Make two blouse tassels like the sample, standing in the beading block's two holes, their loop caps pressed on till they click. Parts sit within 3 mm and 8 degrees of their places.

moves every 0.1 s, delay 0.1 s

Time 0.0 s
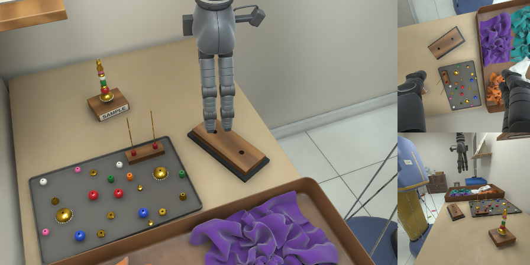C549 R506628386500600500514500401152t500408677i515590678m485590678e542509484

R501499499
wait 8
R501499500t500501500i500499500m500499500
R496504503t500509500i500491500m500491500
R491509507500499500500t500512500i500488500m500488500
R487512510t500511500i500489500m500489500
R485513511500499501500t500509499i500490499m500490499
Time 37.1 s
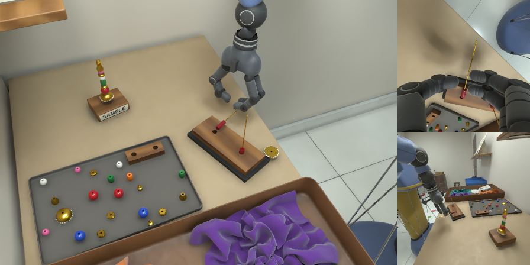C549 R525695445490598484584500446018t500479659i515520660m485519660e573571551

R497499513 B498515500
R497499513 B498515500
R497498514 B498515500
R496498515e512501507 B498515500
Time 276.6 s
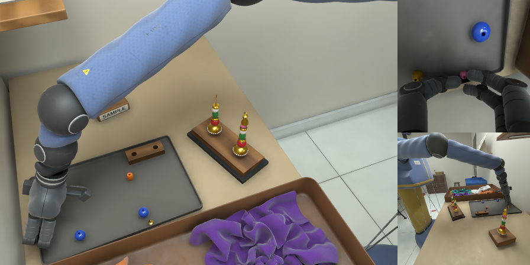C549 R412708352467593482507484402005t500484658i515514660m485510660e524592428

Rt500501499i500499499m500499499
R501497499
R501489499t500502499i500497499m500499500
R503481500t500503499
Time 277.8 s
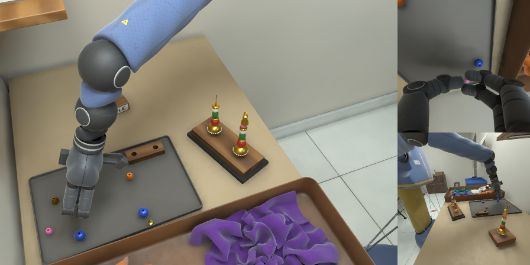C549 R433694362468593479518484403000t500489658i515511659m485506660e530580456

hold
Ri500499500
hold
R499498499500499500500
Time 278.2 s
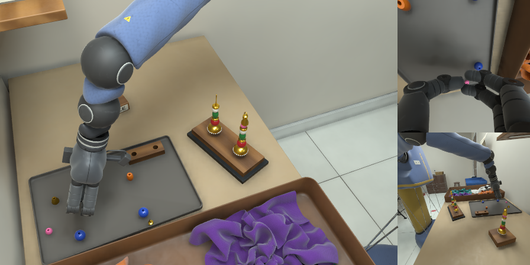C549 R434694362469593479519484403000t500489658i515510659m485506660e530579457

R492498494500495500500t500497500i500503500m500504500
R483498489500491500500t500493501i500507501m500510501
R474498485500486501500t500491501i500509501m500513501
R468499482500483501500
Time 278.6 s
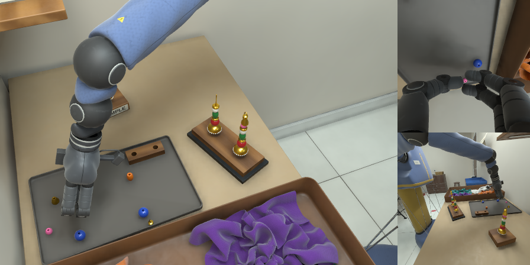C549 R430694360471593476526484405001t500487658i515512660m485509660e529580453

R467503482500483500500t500496500i500504500m500506500
R473508485500484501500
R484513491500488501500
R494514497500493501500
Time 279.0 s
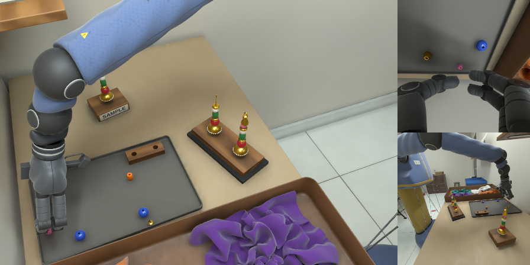C549 R415697352480593468552483416017t500480658i515519660m485519660e524584431

R500508498500497501500
hold
hold
hold
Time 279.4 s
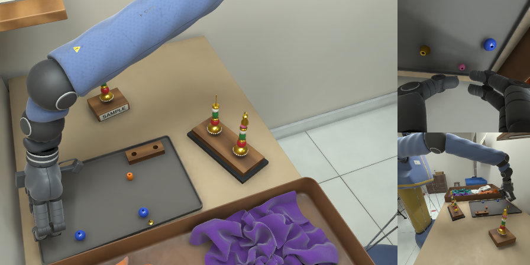C549 R414700351481593467556483419017t500480658i515519660m485519660e524586430

R500504499
R500509498
R501512498
R501512499e499509489
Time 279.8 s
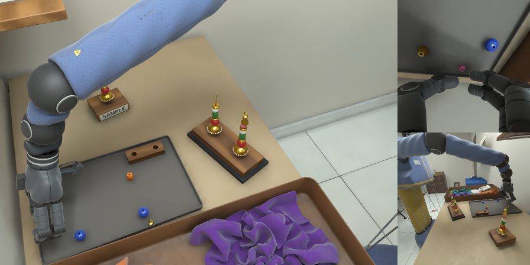C549 R414703351481593468556483419017t500480658i515519660m485519660e524587429

R501511499e500508489
R501509499e499511490
R502505500e500511493
hold
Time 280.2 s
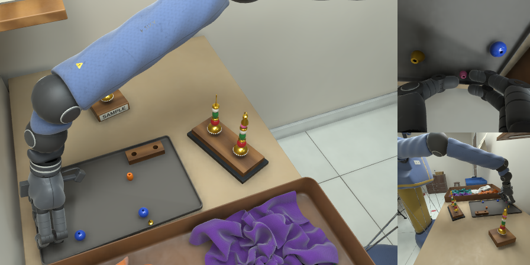C549 R413708351481593468556483419017t500480658i515519660m485519660e524590427

hold
hold
Rt500505500i500496500m500495500
Rt500506500i500495500
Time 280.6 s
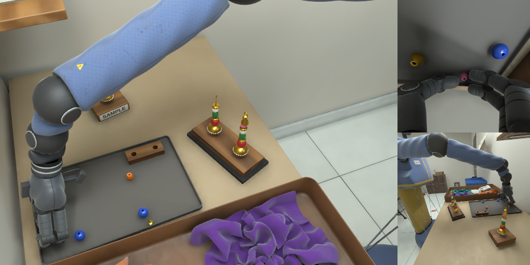C549 R413709351480593468556483419017t500480658i515519660m485519660e524591427

Ri500495500m500495500
Rt500504500i500495500m500494500
Rt500498500i500499500m500495500
Rm500495500
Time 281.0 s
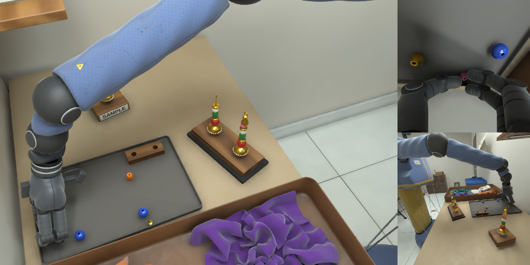C549 R413709351480593468556483419006t500485659i515515661m485513661e524590427

Rt500500499i500499499m500499499
Rt500503499i500498499m500499499
R501497499m500500499
R501489499
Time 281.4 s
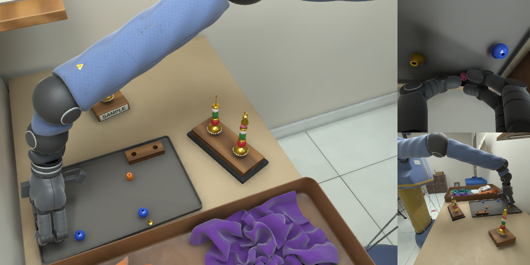C549 R413709351480593468556483419005t500484659i515514660m485510660e524590427

R504481499
R513477501i500497499
R524478502
R535482507500499500500
